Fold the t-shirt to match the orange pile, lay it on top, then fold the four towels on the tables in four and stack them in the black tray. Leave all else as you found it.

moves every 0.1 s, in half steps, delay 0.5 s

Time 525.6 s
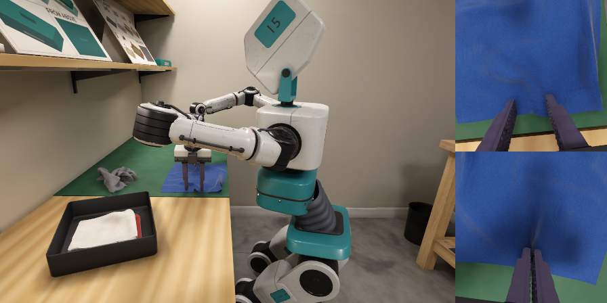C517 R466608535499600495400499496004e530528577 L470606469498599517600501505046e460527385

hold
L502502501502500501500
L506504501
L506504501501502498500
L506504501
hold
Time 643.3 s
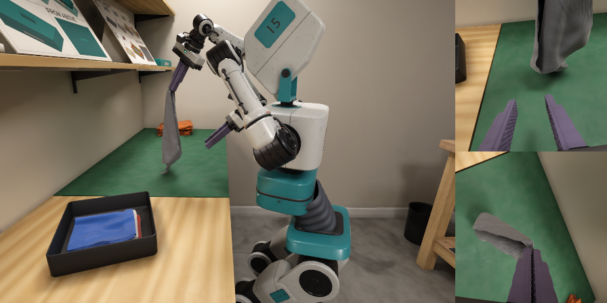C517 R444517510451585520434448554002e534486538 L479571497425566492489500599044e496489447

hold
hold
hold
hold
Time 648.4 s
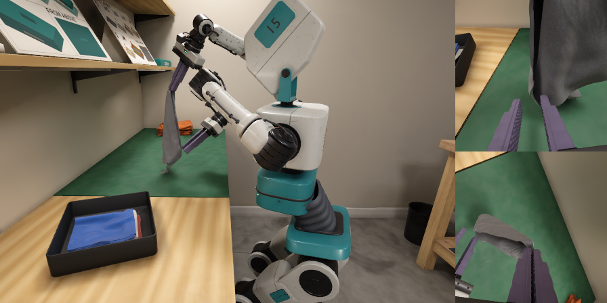C517 R444517511451585520434448554002e534486538 L455579502427562472464500593029e482509455

L489508496
L488508493503498499500
L488506493
L489506491500500500500
L489506491
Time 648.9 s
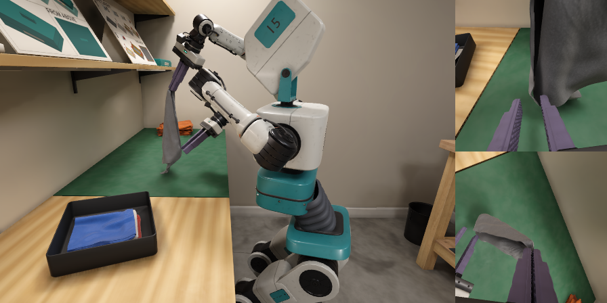C517 R444517511451585520434448554002e534486538 L455579501427562472464500593029e482509454

L491506492
L494504494
L497502496
hold
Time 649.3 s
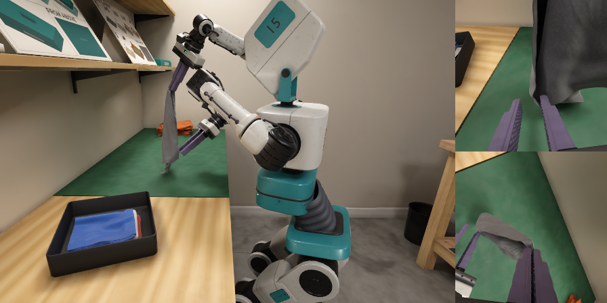C517 R444517511451585520434448554002e534486538 L452581500427563472464499593029e480509453

hold
hold
L499500502500500500503
L499500502500500500509
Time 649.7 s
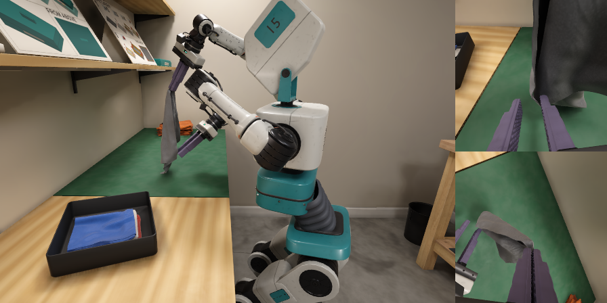C517 R444517511451585520434448554002e534486538 L450582498427562472464500593029e479510452

L496500503
L496500503500500500515
L498500503
L498500503500500500506
L496500503
L496500503500500500504
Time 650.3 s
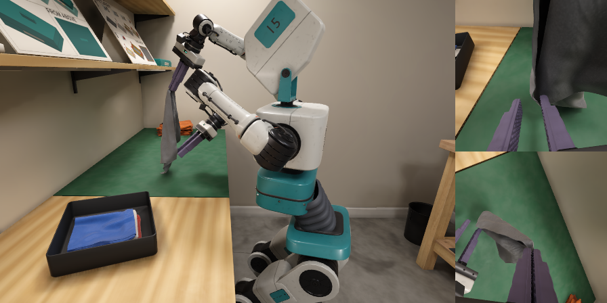C517 R444517511451585520434448554002e534486538 L450582498427562472464500593033e479510452

hold
L499500502
hold
hold
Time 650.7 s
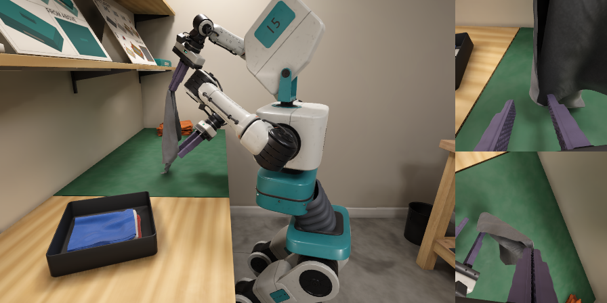C517 R444517511451585520434448554002e534486538 L449582499427562472464500593050e479510452

hold
hold
hold
hold
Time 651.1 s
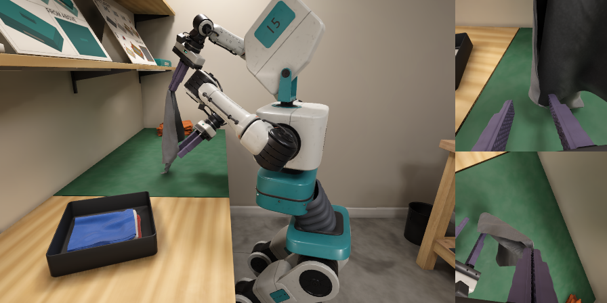C517 R444517511451585520434448554002e534486538 L449582500427562472464500593054e479510452

L497502505500500500488
L492502509500500500476
L491504511
L493504512499502502465
L493504512
L494502510500500500487
L495500509
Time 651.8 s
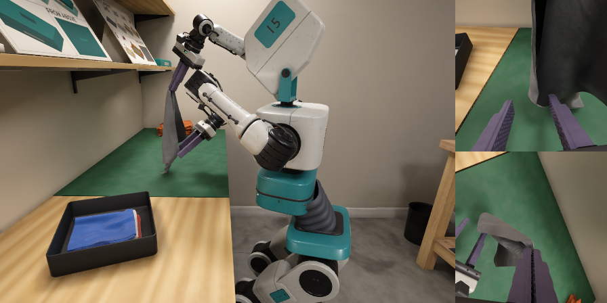C517 R444517511451585520434448554002e534486538 L448582500427562472464500593054e479510452

L497500505
hold
hold
L500500500500500500493
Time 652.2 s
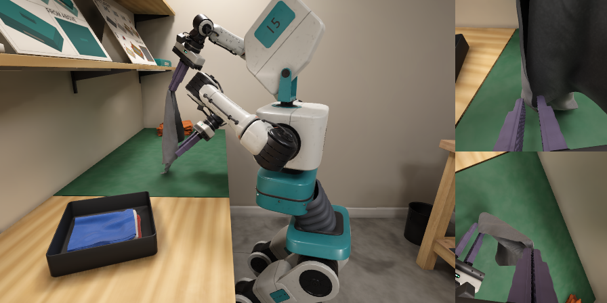C517 R444517511451585520434448554002e534486538 L447583502426562472464500593019e479512454

L500500500500500500493
L500500500500500500495
hold
hold
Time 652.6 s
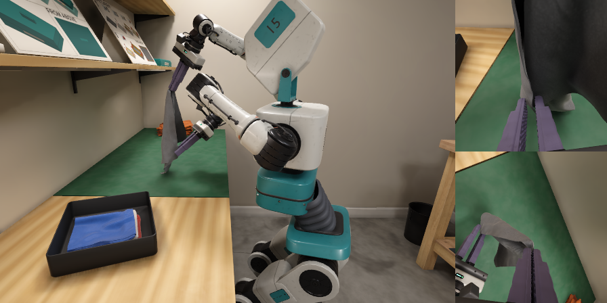C517 R444517511451585520434448554002e534486538 L446583504427562472464500593013e480513455

hold
hold
hold
hold
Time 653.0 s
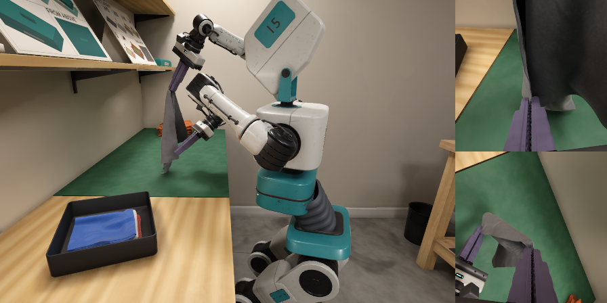C517 R444517511451585520434448554002e534486538 L446583504427562472464500593003e479513455

hold
hold
hold
hold
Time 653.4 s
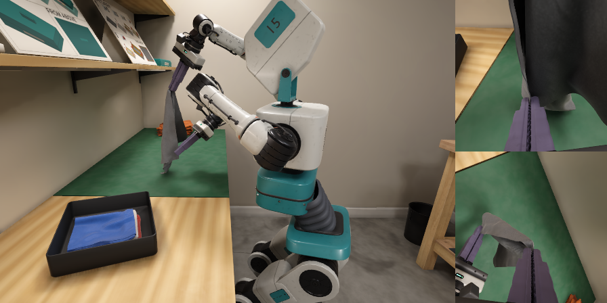C517 R444517511451585520434448554002e534486538 L446583504427562472464500593002e479513455

hold
R502500501501498503500 L502500497497504498500
R501502503501496503500 L502498492492510498500
R503502504502492501500 L503496490490512497500
R503502504502492501500 L504496489490512497500
R503502504501492503500 L505494487489514496500
R502502505501490503500 L504492484487516495500
R502504508501488503500 L503492483485518494500
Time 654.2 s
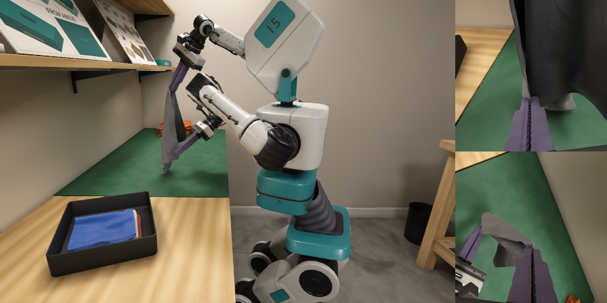C517 R444517511450584520434448554002e534486539 L446583503427562472465501594002e479512455

R502504508501488503500 L501490482484518496500
R502504508501488503500 L500486479484518496500
R502504508503488502500 L500486479482520495500
R501504510503488502500 L500486479481522494500
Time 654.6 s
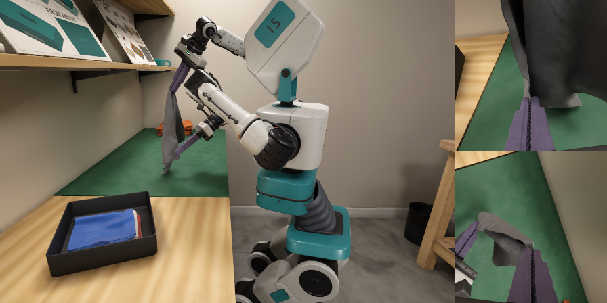C517 R444517512447583518431446548002e536486542 L447582500425562475476510597002e478510452

R500504512501486503500 L499482477481522494500
R498504515501486503500 L496480475481522494500
R496504519503486504500 L494476474481524494500
R494506519503486504500 L492472470479524493500
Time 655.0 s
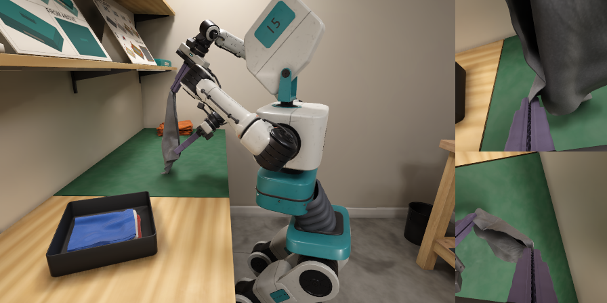C517 R445518513444582514428444541002e538487548 L447579496424562479491523597002e477507447

R493506521503484504500 L490468469479526493500
R489504524503484504500 L490466469479526493500
R487506523503484504500 L487462470477526492500
R487506523503486504500 L486462472477526492500
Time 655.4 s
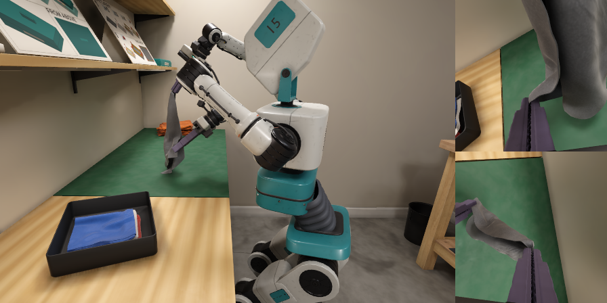C517 R445519516441580509425442533002e540489553 L447575491424562483509536593002e476502439

R487506520503486504500 L486462472479526493500
R484508516503488504500 L485462473478524494500
R482510515503488504500 L483460477478524494500e508486449
R482510515501490503500e500510509 L479458479481524494500
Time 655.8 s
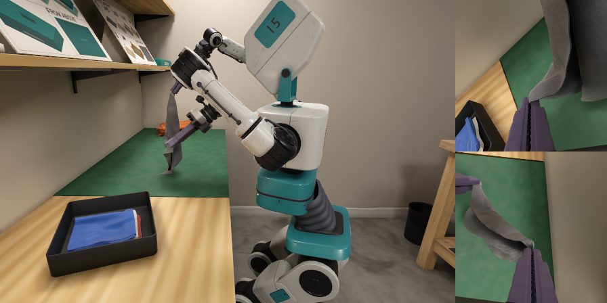C517 R443520521438579504424439523002e541492560 L445568484424564488529549582002e474498427

R481510514501490503500 L478458478481524494500
R480510512502492501500 L477458480481524494500
R478512511502492501500 L476460482481522494500
R477512508503490504500 L477462485482522495500
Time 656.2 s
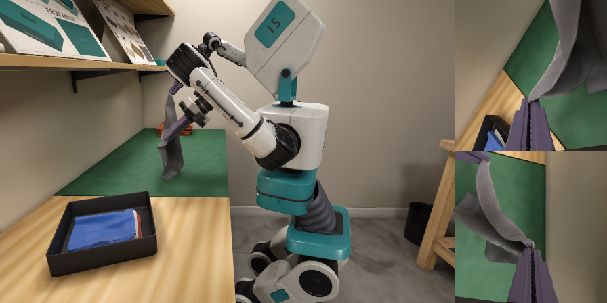C517 R440522525436577499424437515002e541496565 L442561479426566491544558568002e474495415

R478512506503490504500 L477464487482522495500
R476512505501494503500 L476466489484520496500
R477512503500496500500 L475468491486518497500
R478512502500496500500 L477472492486516497500
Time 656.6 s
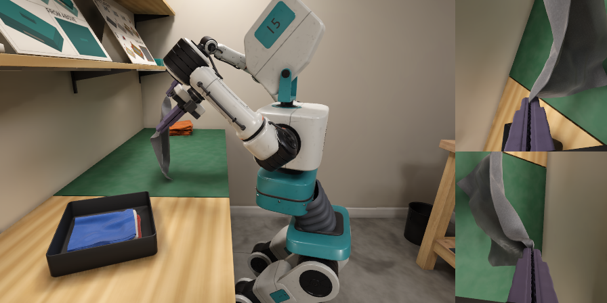C517 R435524528436576495424436508002e540498566 L436550474428569495560565547002e475494405

R478510502501496503500 L478474494486516497500
R477512503 L478474494488514498500
R478512502502498501500 L478476494489514496500
R481510501 L479480497490514497500
